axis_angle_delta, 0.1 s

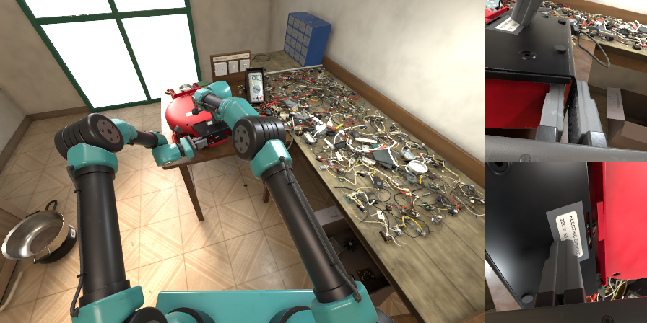R 846 119 141, 31 18 -93, 81 47 36, 0. L 747 175 93, 50 -87 0, -87 -50 0, 9. Camera 48 -1 739, 66 -1 -75, -1 -100 0

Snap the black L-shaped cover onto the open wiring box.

right position: 0.0 0.0 -0.2; rotation: -0.06 0.92 0.38 0.2
left position: 0.0 0.0 0.0; gripper: 1.7
